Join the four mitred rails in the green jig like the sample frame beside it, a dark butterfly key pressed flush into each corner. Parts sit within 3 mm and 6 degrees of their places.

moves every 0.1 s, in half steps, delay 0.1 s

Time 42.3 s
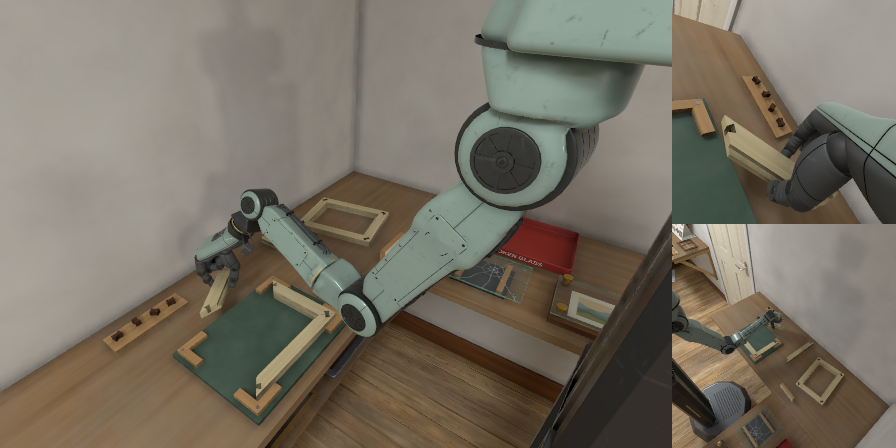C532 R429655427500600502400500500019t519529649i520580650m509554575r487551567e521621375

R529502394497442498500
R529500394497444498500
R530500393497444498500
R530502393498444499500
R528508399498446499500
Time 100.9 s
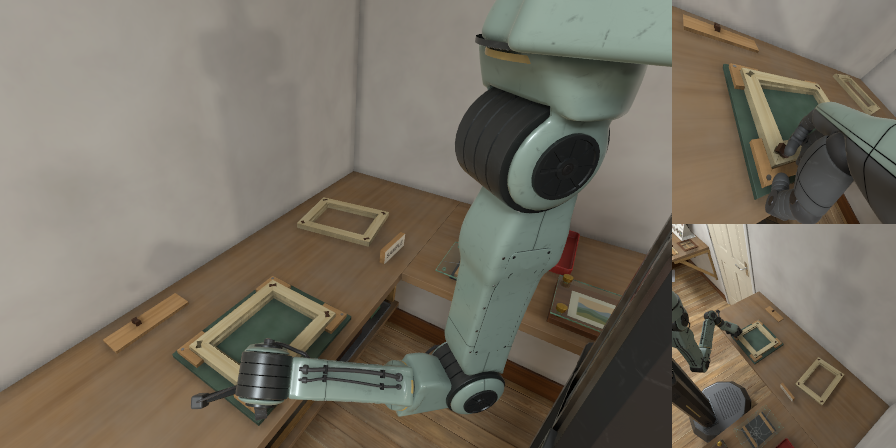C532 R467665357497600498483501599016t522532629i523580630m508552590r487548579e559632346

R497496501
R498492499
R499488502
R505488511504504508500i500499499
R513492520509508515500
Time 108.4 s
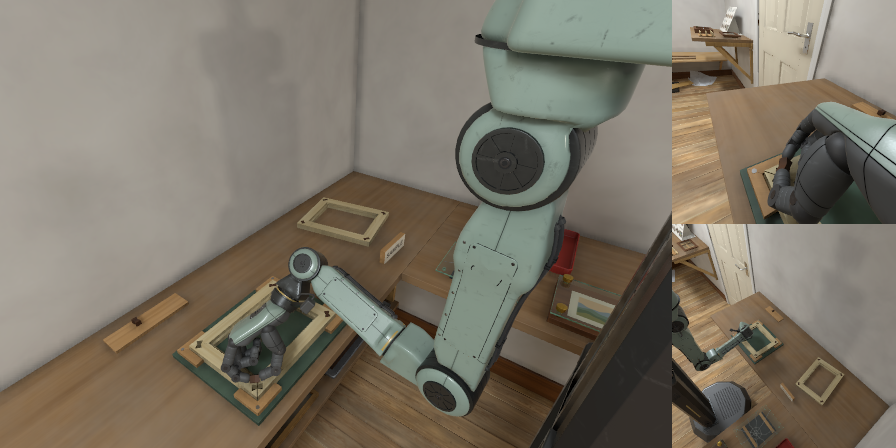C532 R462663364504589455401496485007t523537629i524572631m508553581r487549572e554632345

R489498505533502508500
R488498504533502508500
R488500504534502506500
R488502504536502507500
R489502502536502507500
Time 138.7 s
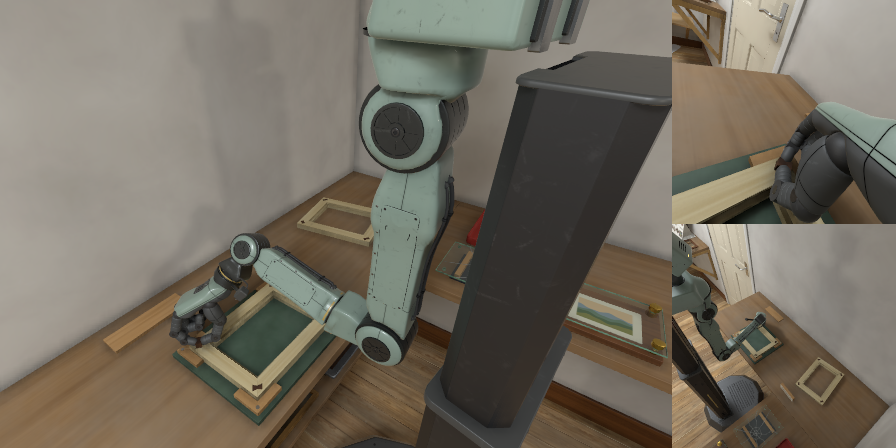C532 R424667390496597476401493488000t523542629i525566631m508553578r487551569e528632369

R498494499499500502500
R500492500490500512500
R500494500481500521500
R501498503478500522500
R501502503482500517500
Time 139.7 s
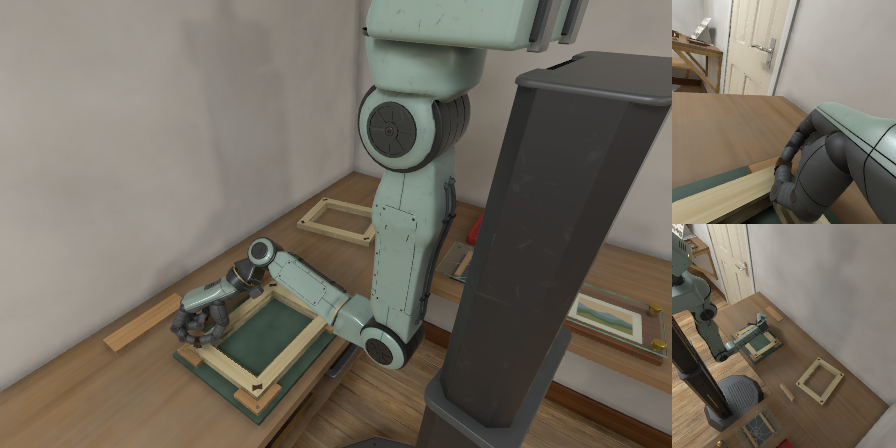C532 R423666389480590461404475491000t523542629i525566631m508553578r487551569e531632367

R502504501503500502500
R502506501
R500504500
R500502500
hold
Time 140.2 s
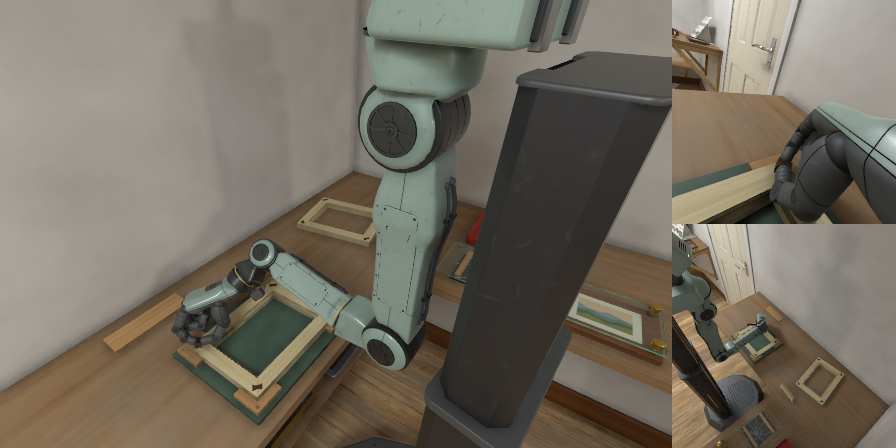C532 R424667390479590463404474490000t523542629i525566631m508553578r487551569e531632367

hold
R502502501503502502500
R506502502507502504500
R506502502506502502500
R504504501506502499500
R502504501505500496500
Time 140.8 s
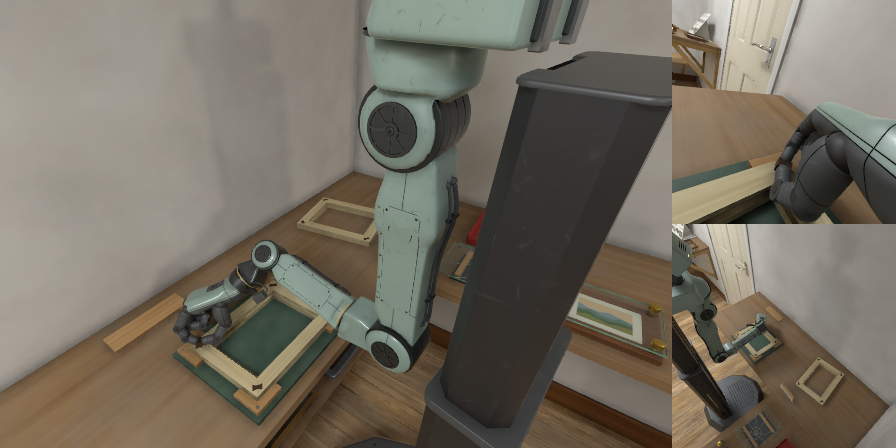C532 R424667390478591466404473491000t523542629i525567631m508553578r487551569e533632365

R503504502504500493500
R502504501505500489500
R500504500507500486500
R498502499507498486500
R498502496507500486500
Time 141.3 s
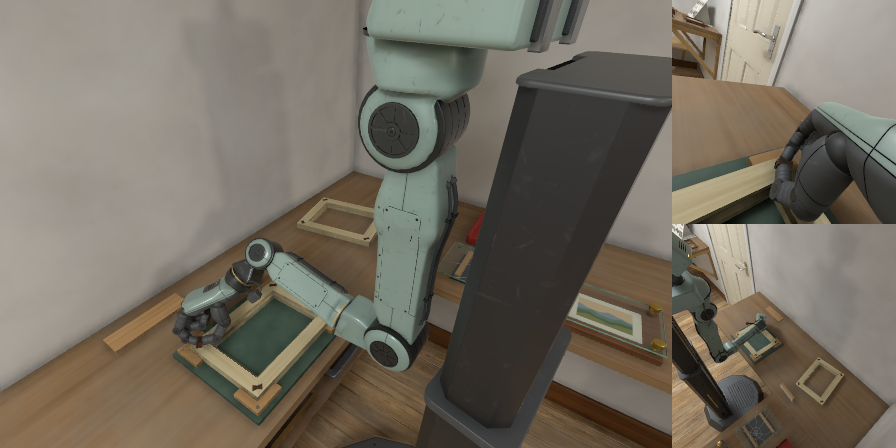C532 R425667391485595471402482490000t523543629i524568632m508553578r487551569e532632366

R498502496508500484500
R497502498507500486500
Rt500502499i501495497
R498504499
hold
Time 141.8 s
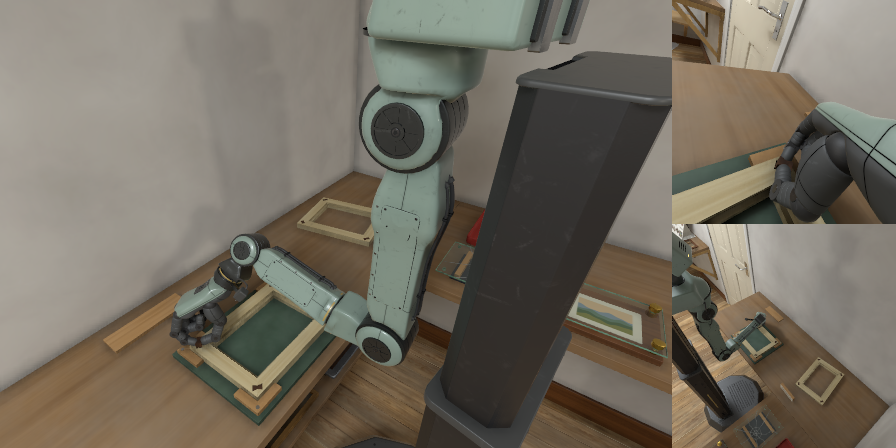C532 R425668390497597477401494489000t523543629i525567631m508553578r487551569e528632369

hold
hold
Rt500501500i501498499
Rt500501500i500499500
R500500500t500499500i500501500
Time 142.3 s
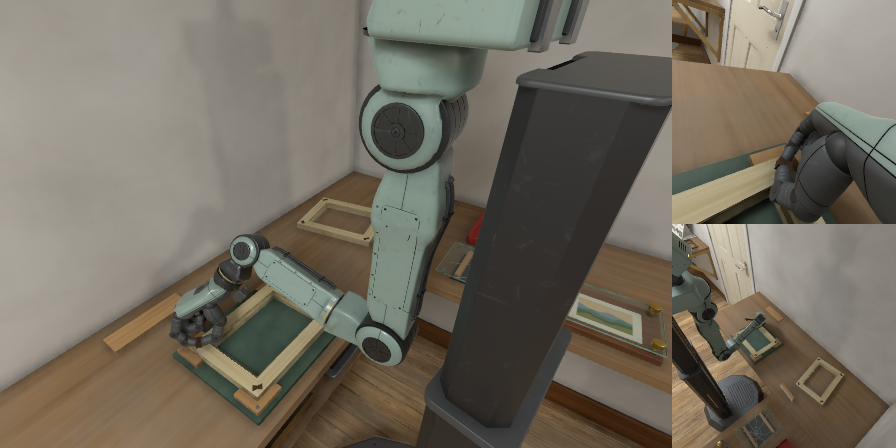C532 R424668390497597477401494489000t523542629i525566630m508553578r487551569e528632369

hold
Rt500498500i500502500
hold
Rt500494500i499506500m500500501
Rt500490500i499510500m500499505r500499505
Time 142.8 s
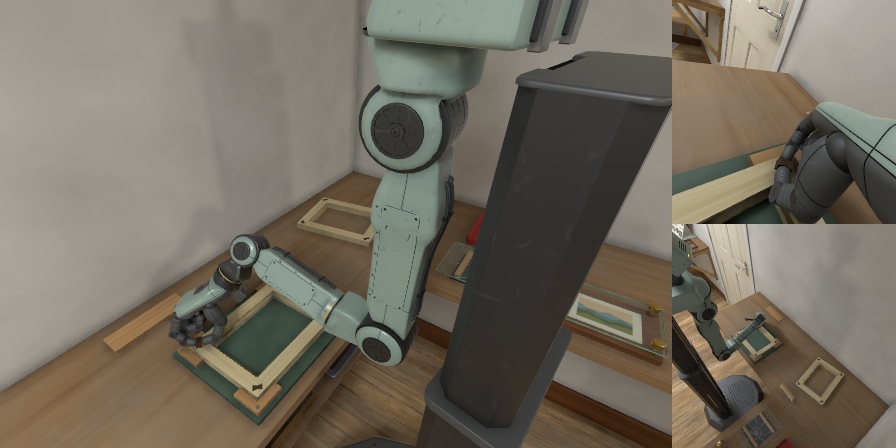C532 R424668390497597477401494489002t523540629i525569631m508553578r487551569e528632369

Rt500488500i498512500m500500507r500499506
Rt499486500i498511500m500500507r500499507
Rt499484501i499509500m500500506r500499505
Rt499488500m500500504r500499504
Rm500500503
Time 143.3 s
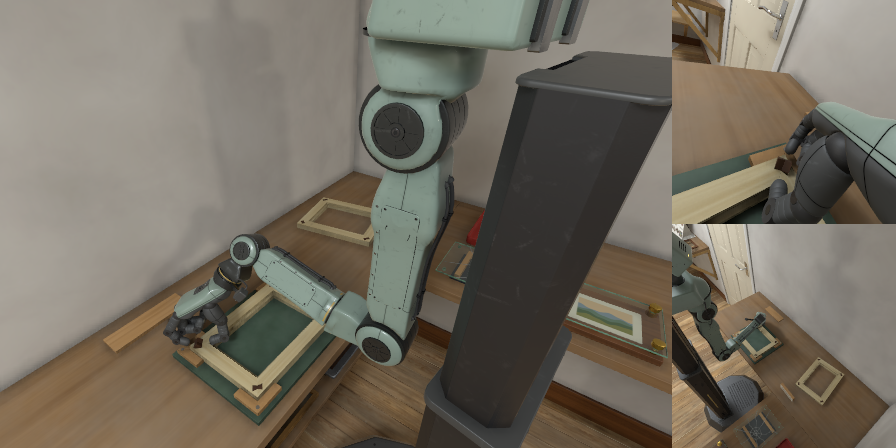C532 R424668390497597477401494489030t522520629i522585631m508552588r487549578e528632369

Rt500505500
Rt501508500
hold
Rt500504500
hold
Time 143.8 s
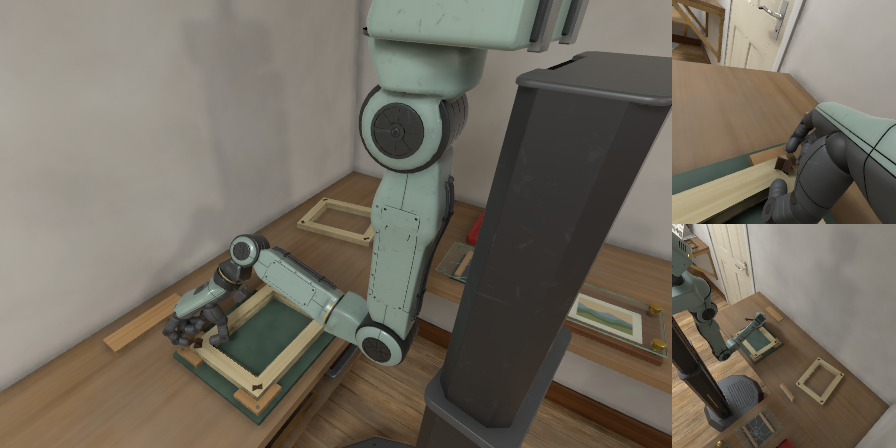C532 R424668390497597477401494489027t523524629i523587631m508552590r487548579e528632369

hold
hold
R498498499508496496500
R497498498513492492500
R494496498516490491500
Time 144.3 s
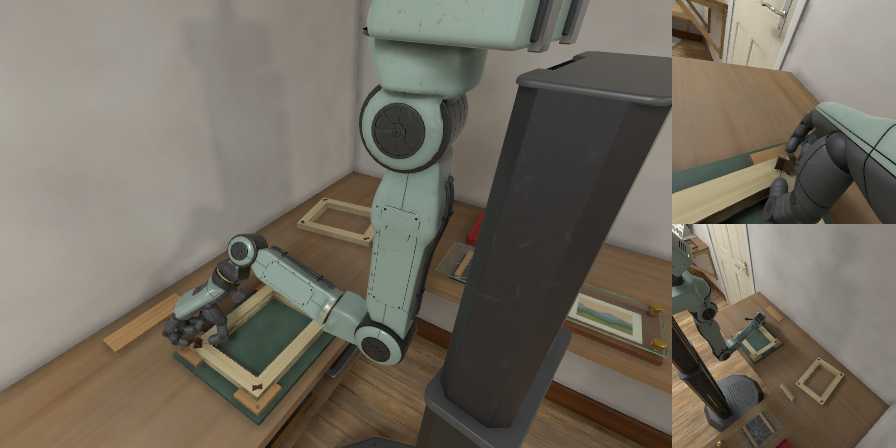C532 R424668390499598480401497487025t522525629i523587631m508552590r487548579e528632369

R492498497515490488500
R493502496515494481500
R496506495514496476500
R499506497508498484500
R503504499
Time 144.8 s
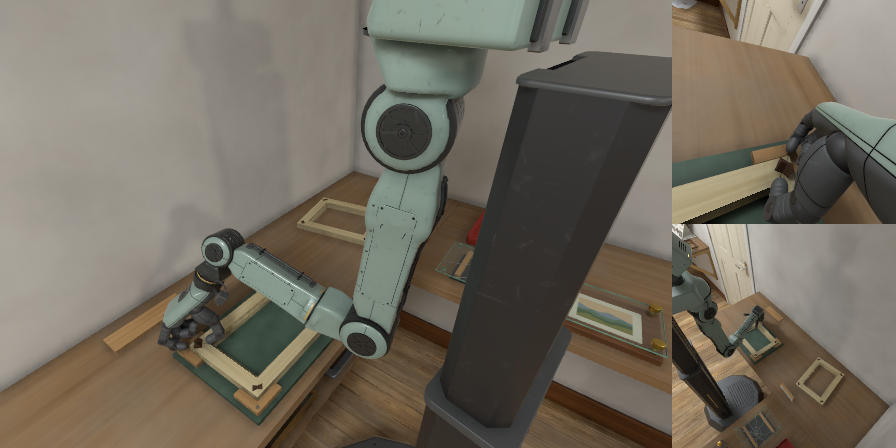C532 R424668390516599494403514481025t522525629i523587631m508552590r487548579e520631372

R507502500
R509500501500500500500
R506500502
R503500502
R504500501
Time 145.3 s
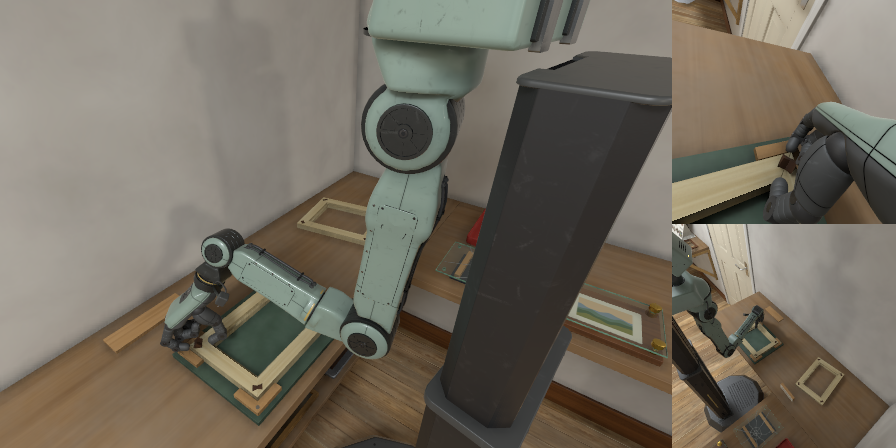C532 R425669390517598494403515481025t522525629i523587631m508552590r487548579e520631372

R504500501
hold
hold
R496496499i499498499
R492490497
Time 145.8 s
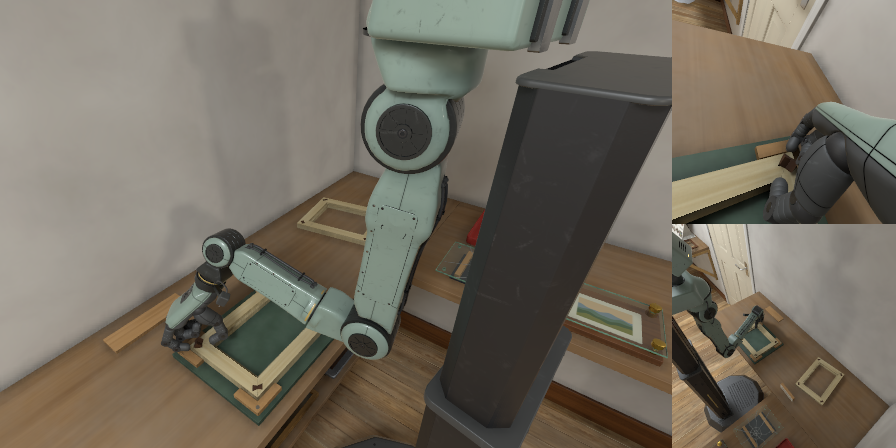C532 R426669390517598494403516481026t522525629i522588631m508552590r487548579e521631372

R497478498501500506500
R503472499502504511500
R503480499509520504500i500500501
R501490498518538495500
R499494497525548490500
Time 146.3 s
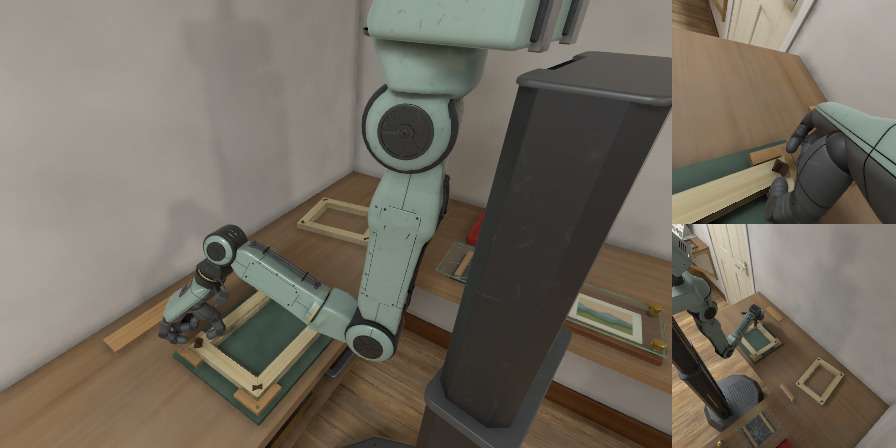C532 R425664390513599498401513492025t522526629i522587631m508552590r487548579e523632371

R498496499528554490500
R498496499528558490500
R500496500529558488500
R500496500529558485500
R497496498529560485500
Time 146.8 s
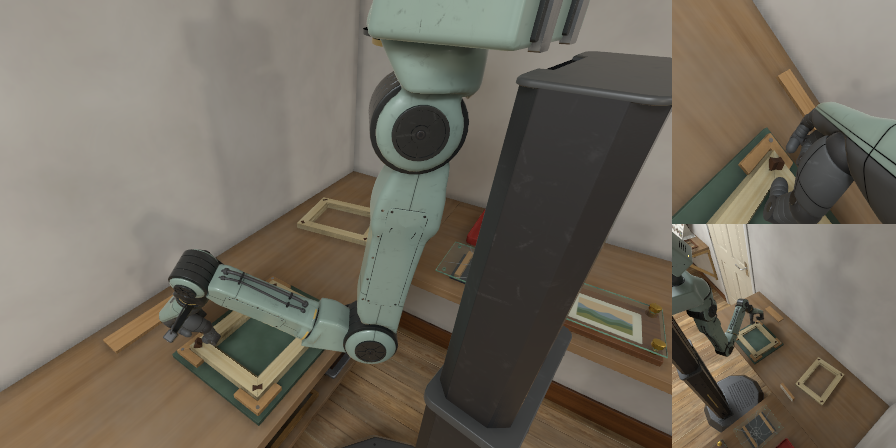C532 R426662391527595513414518548025t522526629i522587631m508552590r487548579e520631369

R497496498525550490500
R498498499513526494500
hold
R502500501501500498500
hold
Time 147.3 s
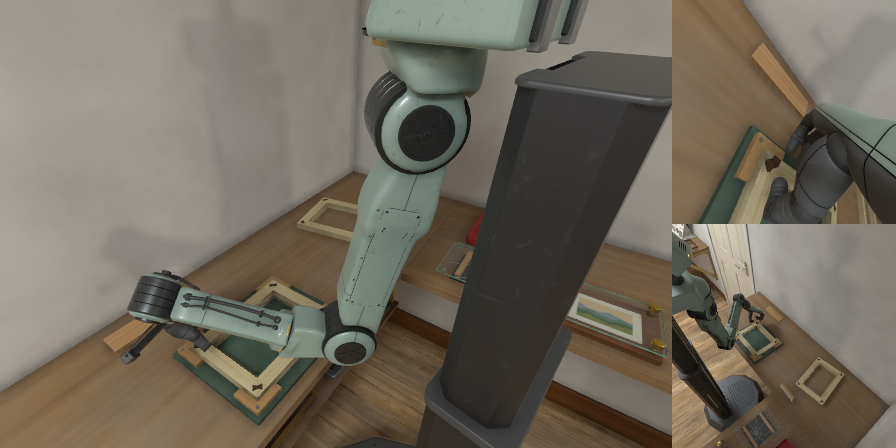C532 R426662390537591517433514573025t522526629i522587631m508552590r487548579e509630367

hold
hold
hold
hold
R500502500
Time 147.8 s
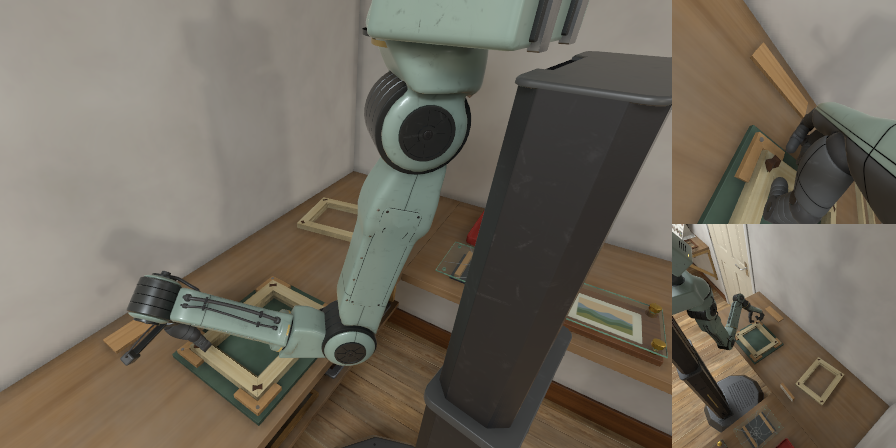C532 R426662390537591518433513573025t522526629i522587631m508552590r487548579e509630367

hold
hold
hold
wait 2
Re502492501
R500502500e504484501
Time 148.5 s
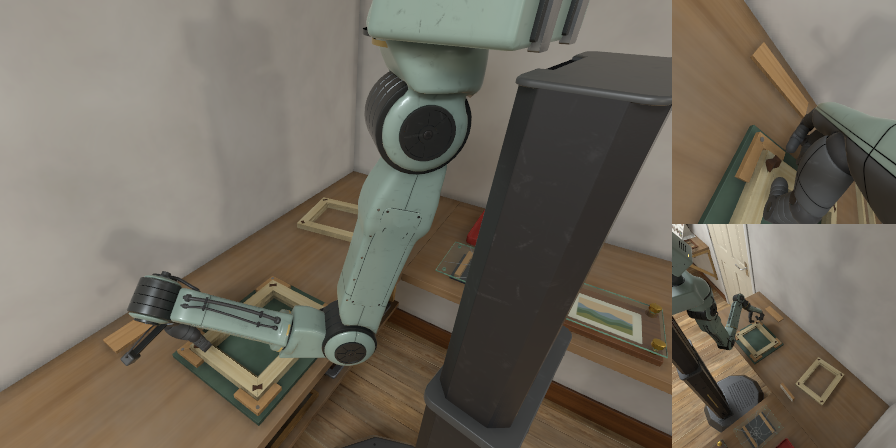C532 R426662390537591518433514573025t522526629i522587631m508552590r487548579e509630367

Re506478502
Re507474500
Re509468501
Re509466501
Re509464501
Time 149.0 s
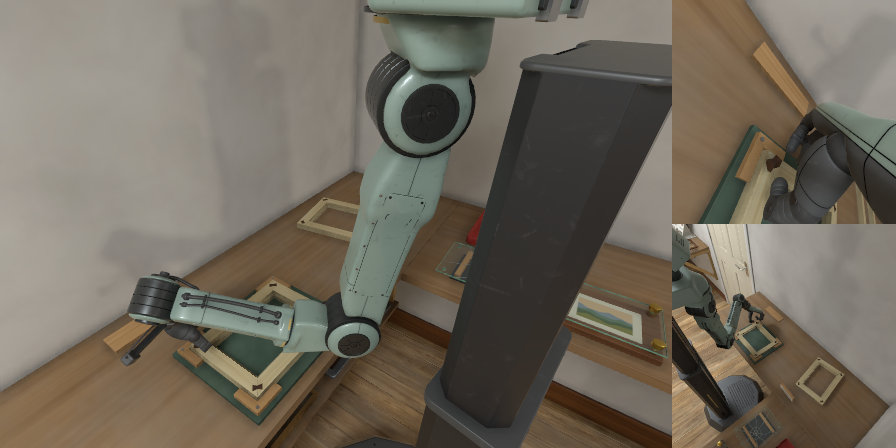C532 R426662390538591518433514573025t522526629i522587631m508552590r487548579e511624368

Re507462500
Re507460500
Re506460502
Re506462502
Re504466501
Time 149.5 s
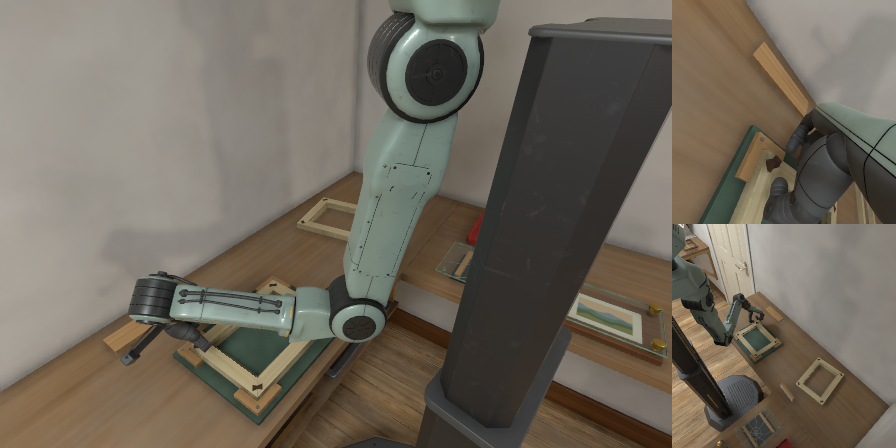C532 R426662390538591518433514573025t522526629i522587631m508552590r487548579e513613368

R500498500e503470499
Re502476501
Re502482501
hold
hold
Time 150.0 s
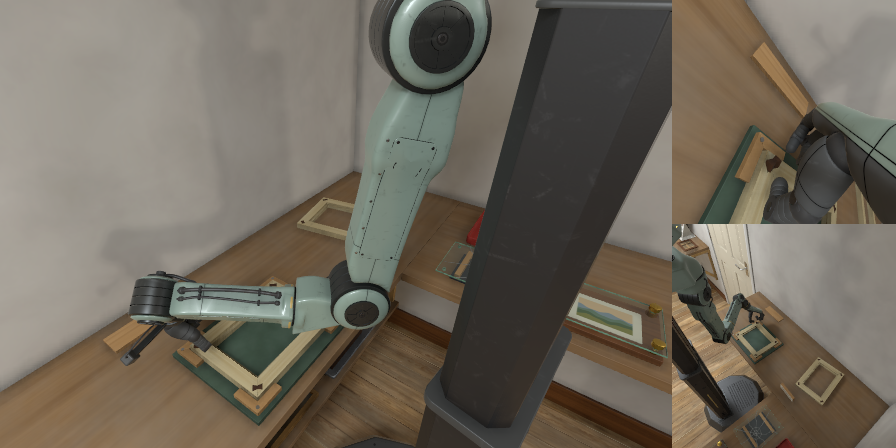C532 R426662390537591518433514573025t522526629i522587631m508552590r487548579e513605368

hold
hold
hold
R500498500511524495500t500503500i500497500
R499498502521546490500t500505500i500495500
R496496499525552488500
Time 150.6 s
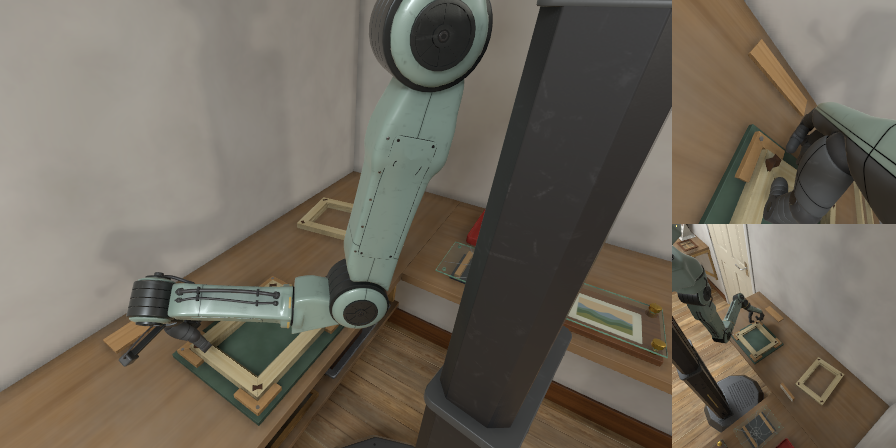C532 R426662391540590517438512578024t522526629i522586631m508552590r487548579e511605367

R496498499525552488500t500502500i500499500
R496498499521544490500t500500499i500498499m500500499r500500499
R497496501516532494500t500498500i500499500m499500500r500500501
R502496501509518497500t500501500i500499500
Ri500498499m500500499r500500499
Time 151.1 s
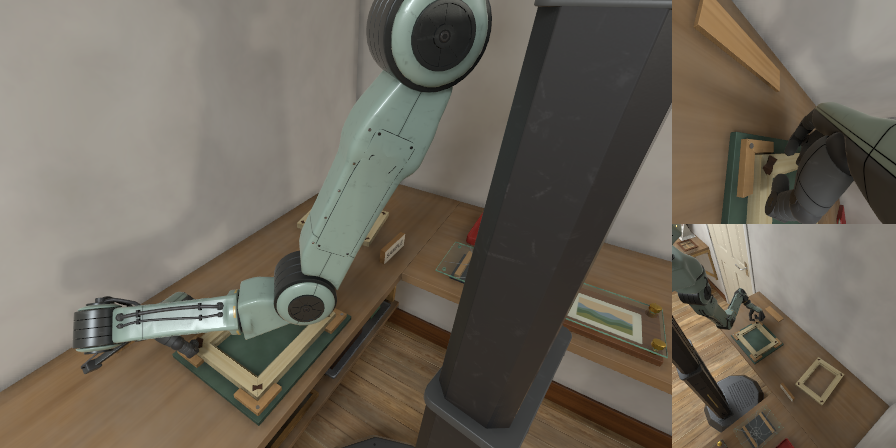C532 R426661390555582515477498597018t522530629i523581630m508552589r487548579e489598364

Rt500501500i500500499m501500500r500500499
Rt500501500r500499500
R500502500i500501501m500500501r500500501
R499514502499500504500
R497524501498500511500
R500524500498500511500
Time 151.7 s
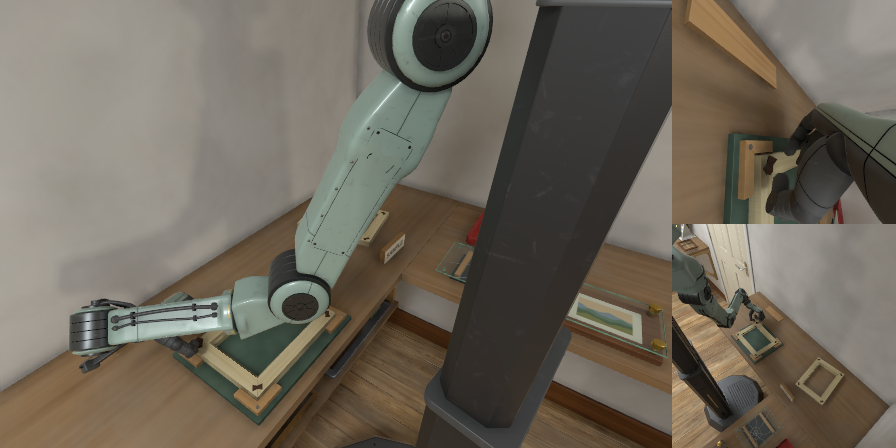C532 R426662391554583514480496598016t522531629i523581631m508552589r487548580e488598364

R502516501499498509500
R500510500498498506500
R500506500
hold
hold
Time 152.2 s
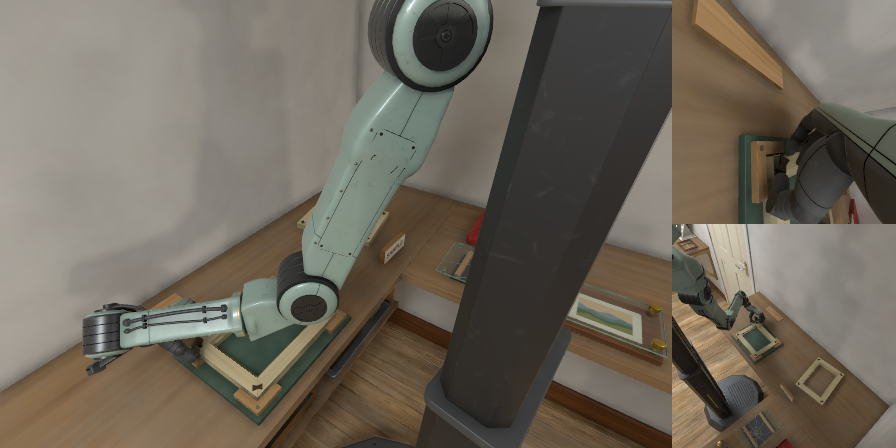C532 R426667391549586513479497598016t522532629i523581631m508552590r487548580e491599364

hold
R501500498
hold
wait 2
R501498498t500504500i500496500
Rt500505500i500495500
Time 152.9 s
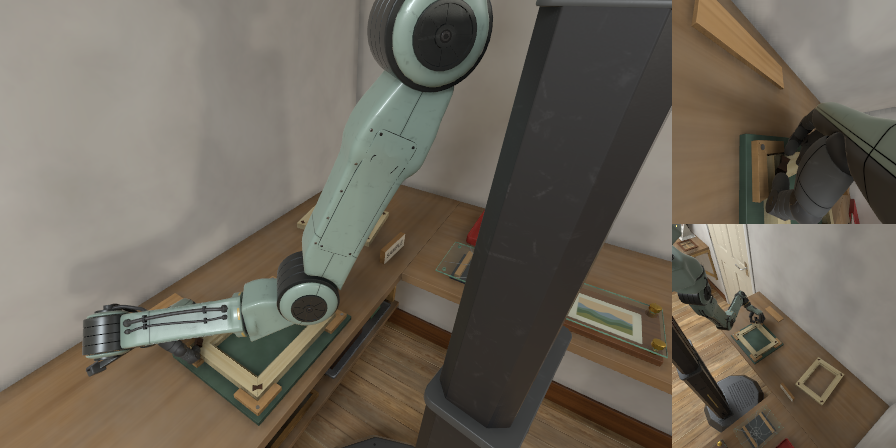C532 R426667390549586513479497598016t522532629i523581631m508552590r487548580e492599364

Ri500494500
Ri501494500
Rt500501500i501494500
Rt500501500i501494500
Rt500498499i500499499
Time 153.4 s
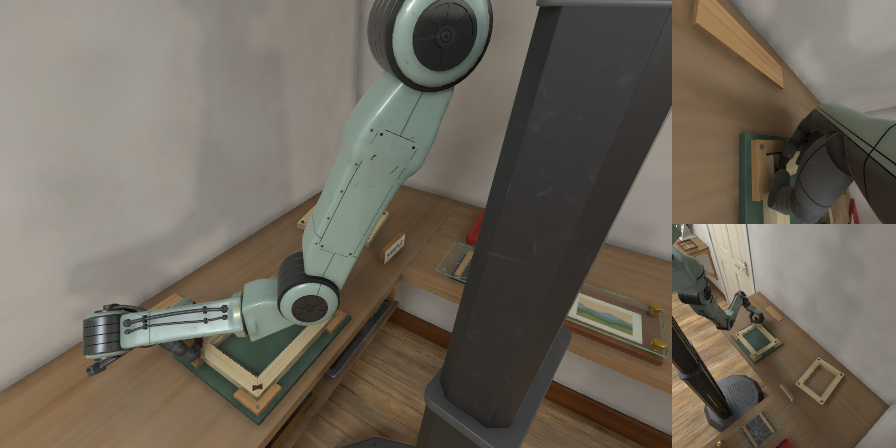C532 R426667390549586513479497598007t522536629i524573631m508552590r487548580e492599364

Rt500501499i500498498m500500498r500500498
Rt501503498i501497497m500499496r500500496
Ri501497499
R500496500t500502499m500500496r500500496
R500492500i500498500m500500496r500500497
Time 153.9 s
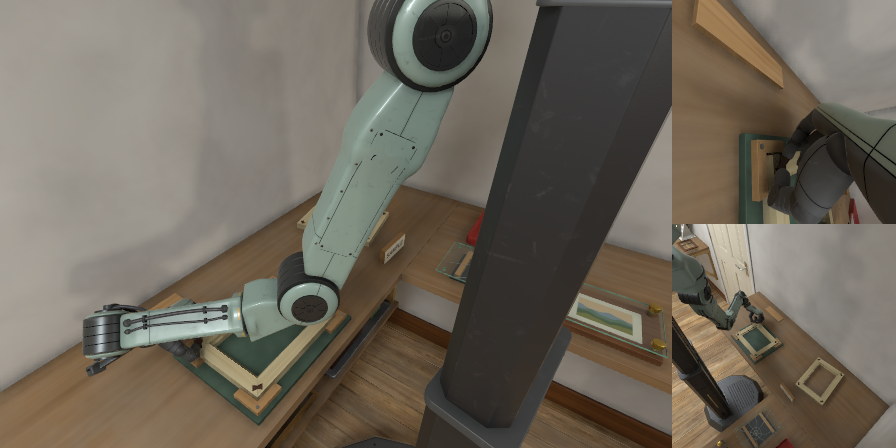C532 R426667390549586513479497598006t523537628i524572630m508552586r487548576e492599364

R500486500t500501500r500501497
R500478500m500501498
R500480500
hold
hold
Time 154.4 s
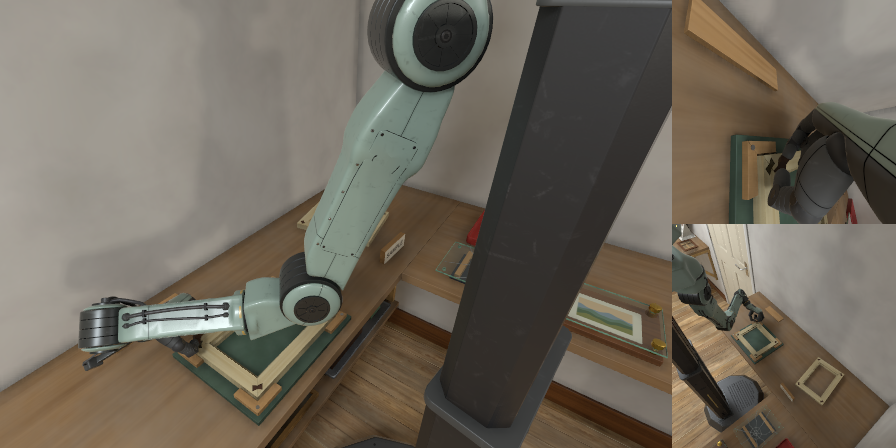C532 R426662390549586513479497598007t523537628i524572631m508553582r487549573e493600364

R499500502
hold
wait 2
R499500502
hold
hold
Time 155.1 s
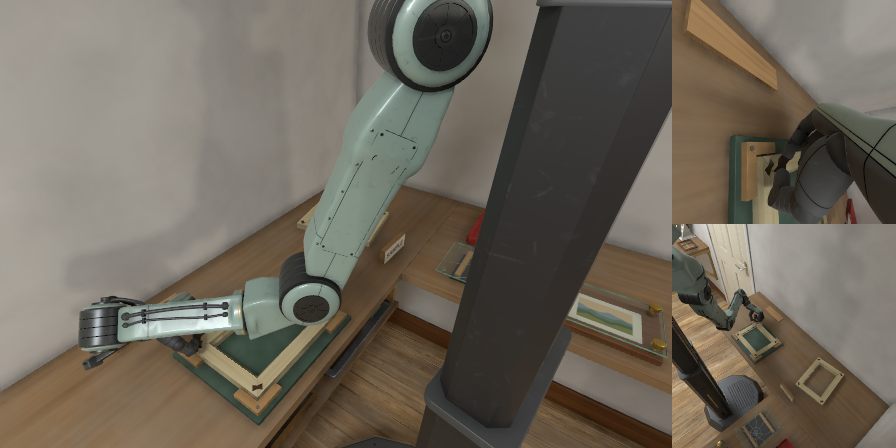C532 R426663390549586513479497598007t523537628i524572631m508553582r487549573e492599364

hold
R506498506498500513500
R511498512495500526500
R517500514495500530500
R517500514494500534500
R516500515496500536500
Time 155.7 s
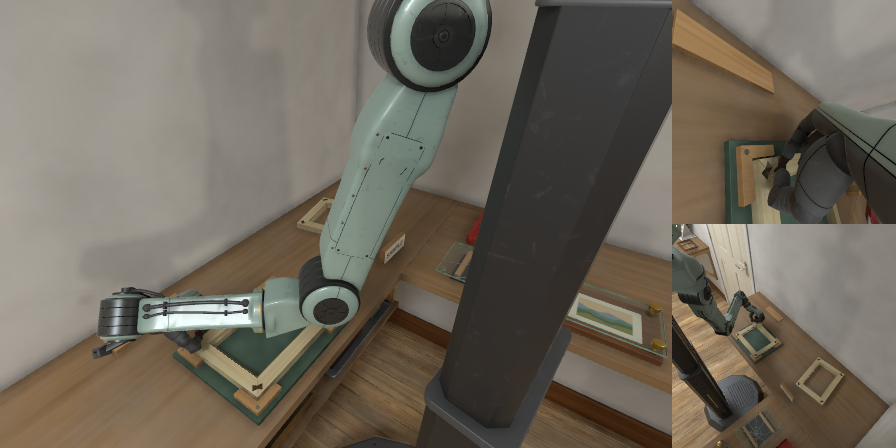C532 R427663392535593511480496598007t523537628i524572631m508553582r487549573e502603366

R515502517496500536500
R513506516493500536500
R516506515493500536500
R516506515496500536500
R516508515496500536500
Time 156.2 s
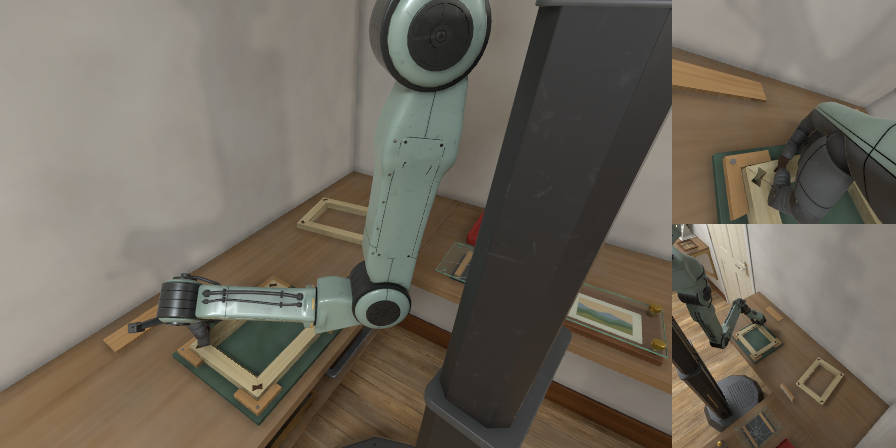C532 R430664397501600505481496598007t523537628i524572631m508553582r487549573e525606369

R514510514494500534500
R513510513495500530500i501497498
R509506508497500519500i501496498m500500499
R503502502
Ri500497499
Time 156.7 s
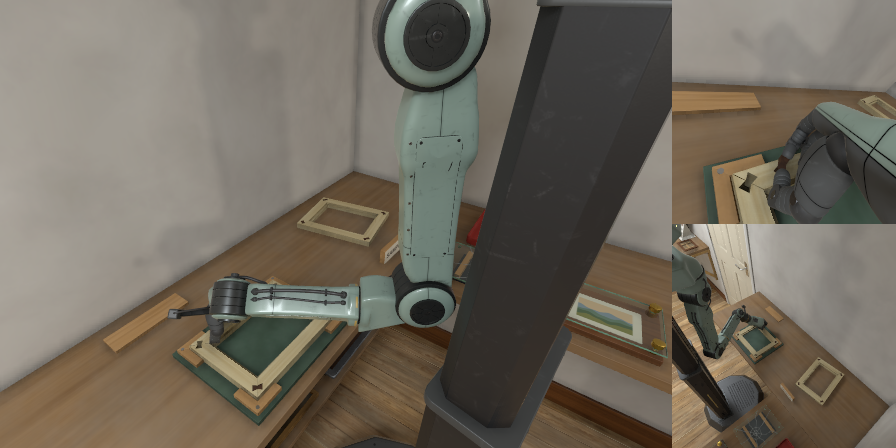C532 R432666400474596500483496598007t523537629i525572631m508553582r487549573e542605369

Ri500498499m500500501
hold
R500504500
R500508500
R500506500
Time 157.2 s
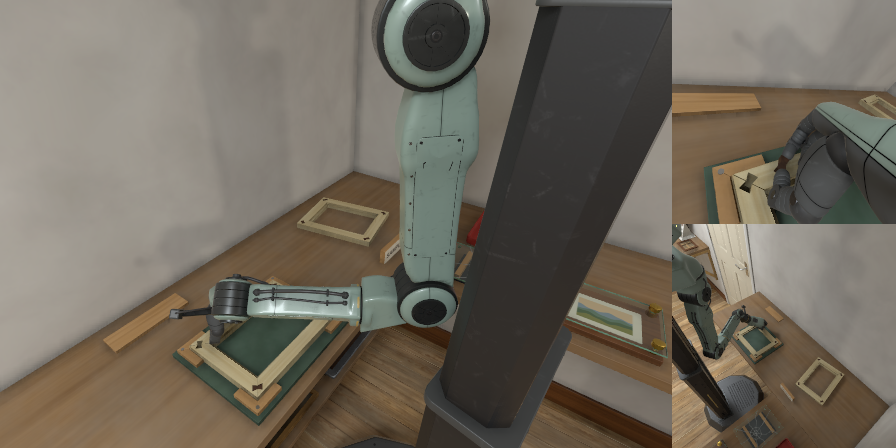C532 R432666400473596500483495598007t523537629i524572631m508553582r487549573e542605369

R500504500
hold
hold
hold
R500502500t500501500i500499500
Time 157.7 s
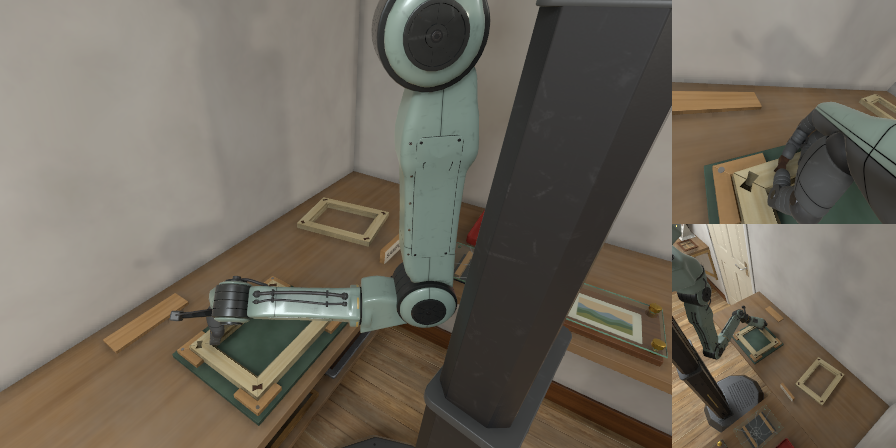C532 R432667400473596500483495598007t523537629i524572631m508553582r487549573e542605369

Rt500499500i500501500
R500502500
Rt500499500i500501500
Rt500498500i500501500
Rt500496501i499503500
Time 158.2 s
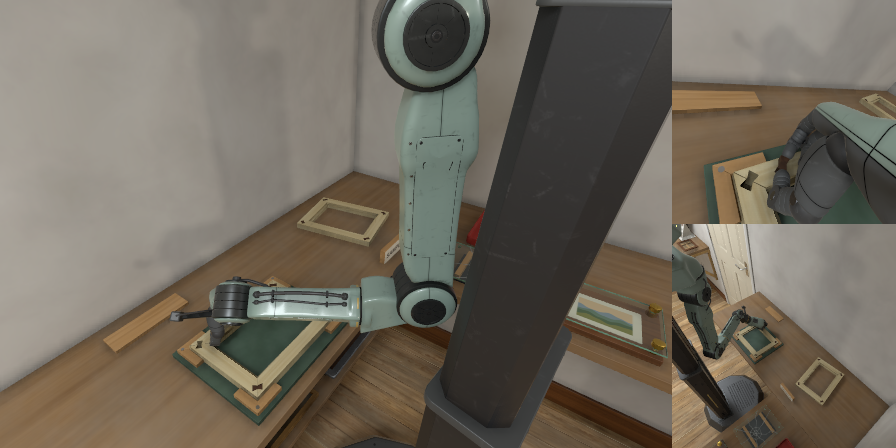C532 R432667400473596500483495598009t523535629i524574631m508553582r487549573e542605369

Rt500494500i499507499m500500502r500500502
Rt500497500m500500505r500499504
Rt500500499m500500506r500499505
Rr500499504
Rt500501500m500500503r500500503
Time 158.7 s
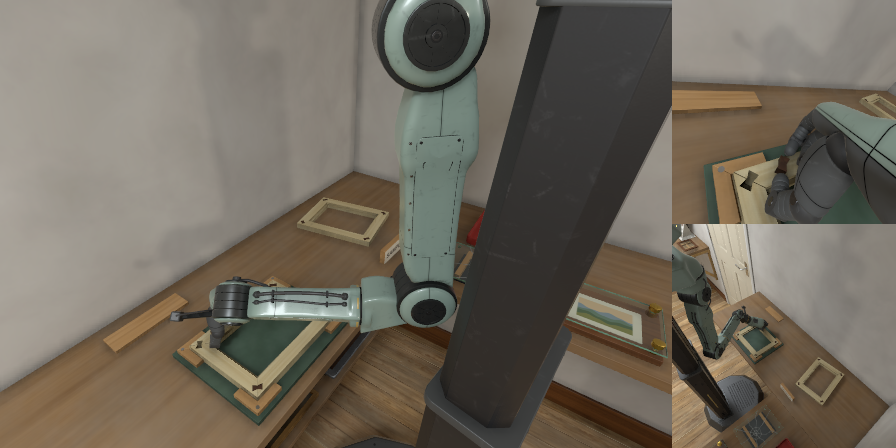C532 R432667400473596500483495598017t522531628i523581630m508553587r487548577e542605369

hold
R500496500
R500494500
R500490500
R500484500
R500480500
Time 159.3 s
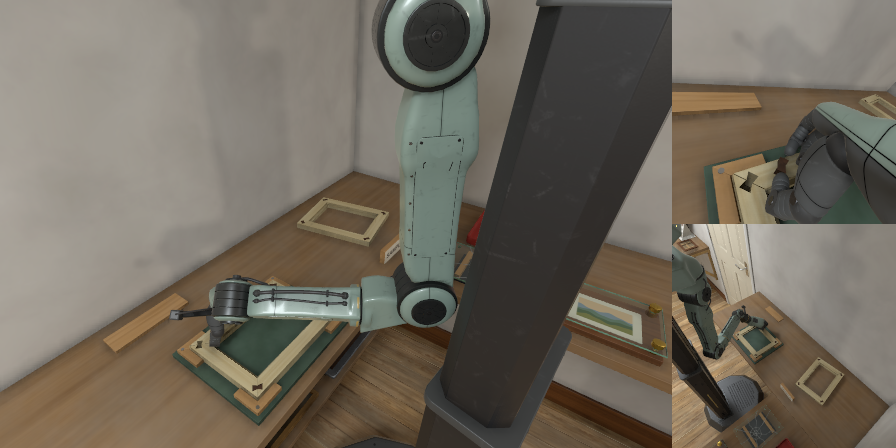C532 R432666400473596500483495598016t522531629i523581630m508553589r487548579e542605369

R499480502500498500500
R496488507498486499500
R489496512498472499500
R487498516499464497500
R489498517499464497500
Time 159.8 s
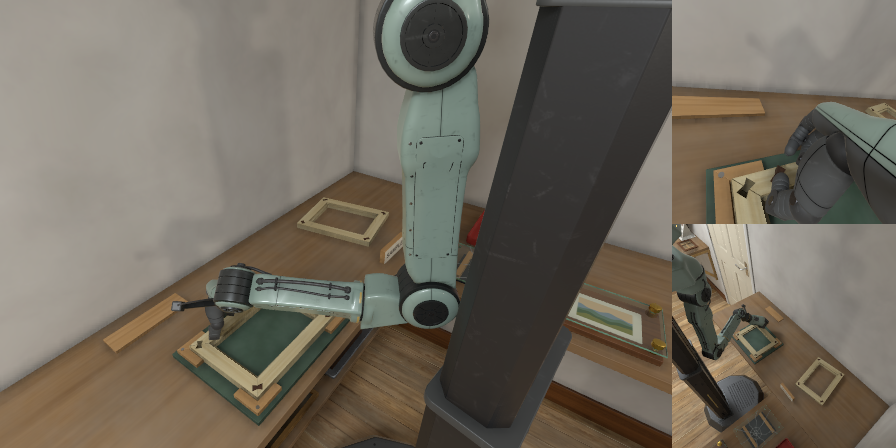C532 R431662401474597496472496596016t522531629i523581630m508553589r487548579e544605368

R490498515499464497500
R489498512499464497500
R492498512499466497500
R493500510499466497500
R493500510501466498500
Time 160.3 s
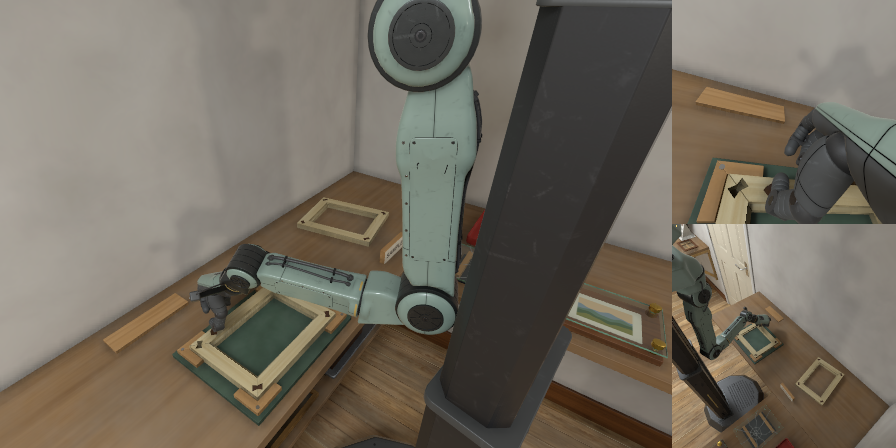C532 R428662404481597487441499581016t522531629i523581630m508553589r487548579e543605364

R494498508501466498500
R496498507501464498500
R498498506503464499500
R501498503503466499500
R502500501503466499500
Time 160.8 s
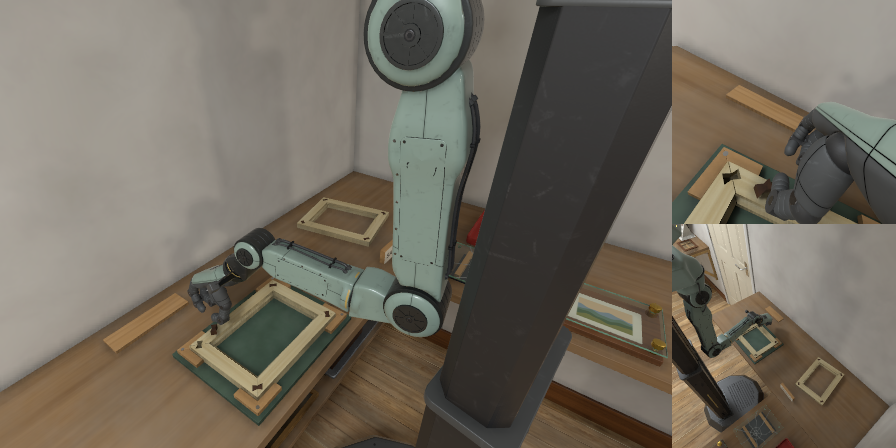C532 R427661406487598483417499556016t522531629i523581630m508553589r487548579e538606364

R503500499504466501500
R506500499503466502500
R506498499502466501500
R507498497502466501500
R508500496503466502500
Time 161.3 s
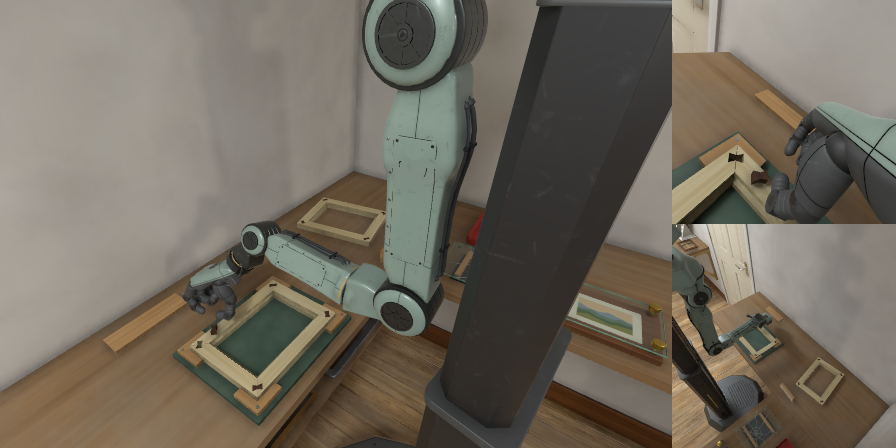C532 R428661406492598483404497526016t522531629i523581630m508553589r487548579e534606365

R509500494503466502500
R510498492502466504500
R510500492502468504500
R507500497502480501500
R503500499500492500500
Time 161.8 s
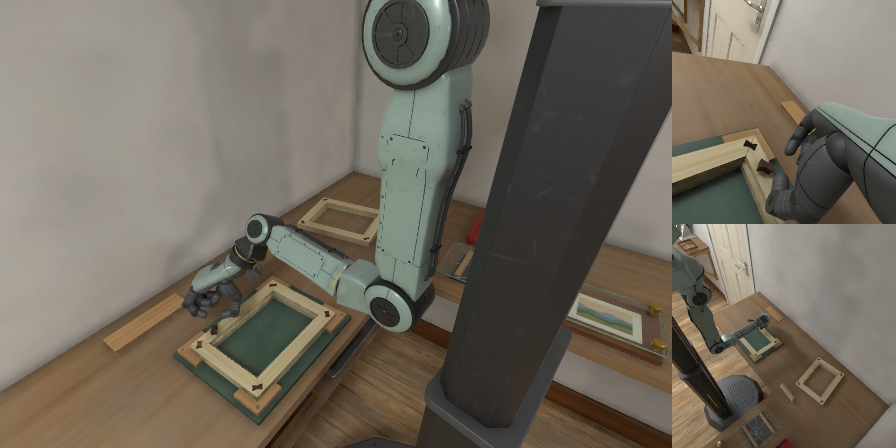C532 R431661404494599484400493494016t522531629i523581630m508553589r487548579e531606367

R500500500
hold
R499500497t500502500i500499501
R498508482498504499500t500505500i500496501
R495518471498506499500
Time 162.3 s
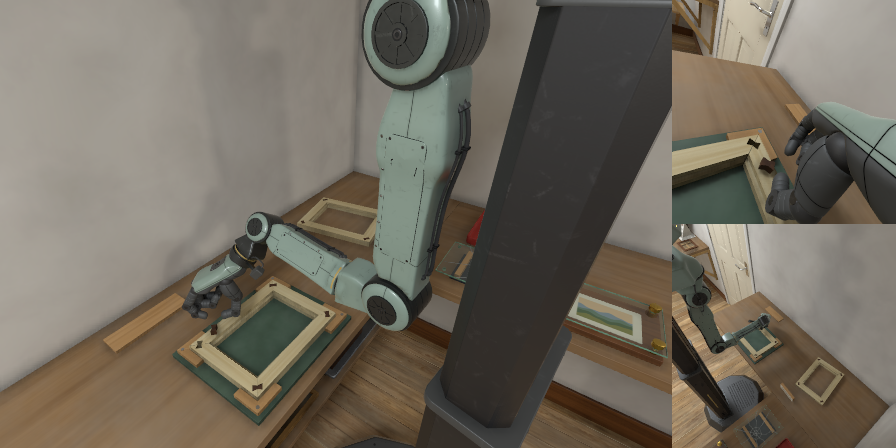C532 R431661404495599484401493490016t522532629i523581630m508553589r487548579e530606367

R497522476i501496500
R499522490t500502500
R500518500
R499510502t500498499i500498499
R500504500t500501498i500495498m500500497r500500497
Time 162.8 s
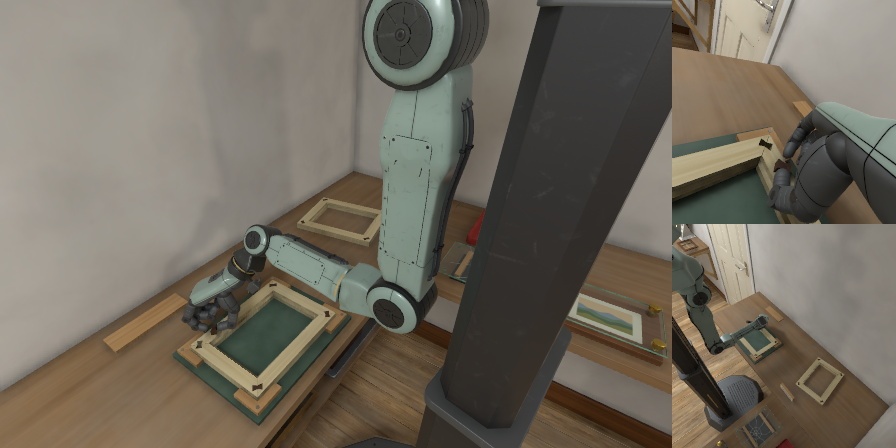C532 R430666400495598483400494493008t523537629i524576631m508553589r487548579e532606366

Rt500501500i499500500m500500501r500500501
R500500500t500501500i500499500m500500501r500500501
Rt500500501i500502501
Ri500499501
Rt500504501i501496501
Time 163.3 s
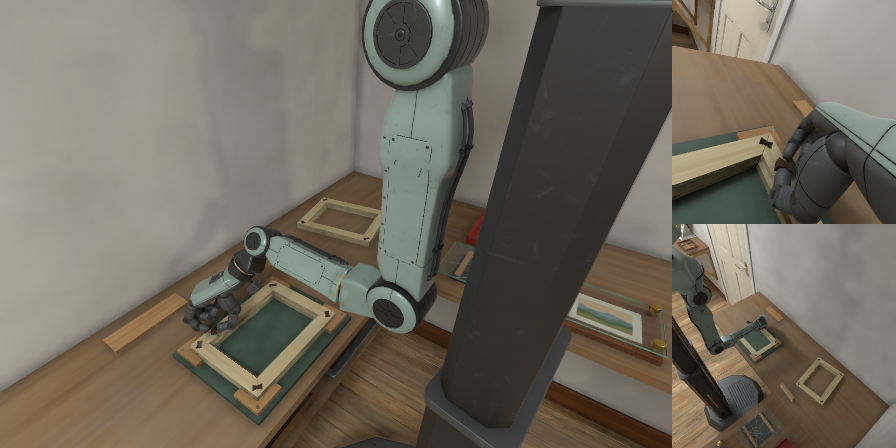C532 R430667400495598483400494493007t522537628i524574630m508553589r487548580e532606366

Rt500505500i501495500
Ri501494499
Rt500503500i500494500
R499500502t500503500i500495500
Rt500499499i500500499
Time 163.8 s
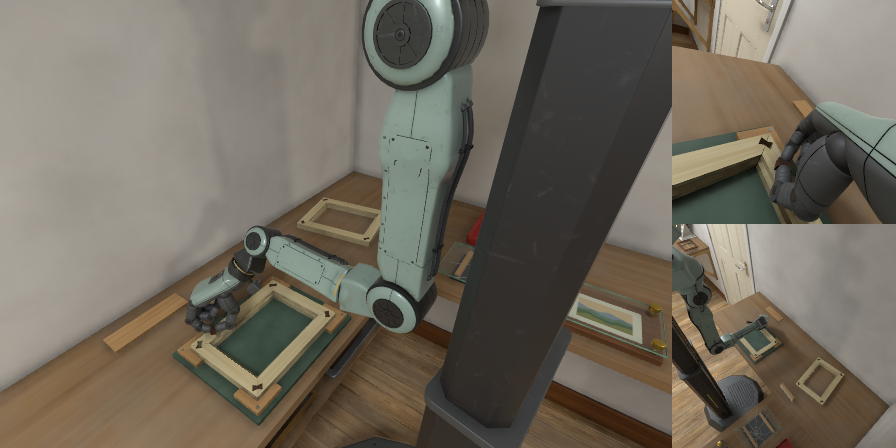C532 R430667400495598483400494493000t522542629i525567631m508553590r487549580e532606366

Rt500502498i500498498m500500497r500500498
Rm500499496r500500496
Rt500504499i500496499
Rm500500496r500500496
Rm500500496r500500497
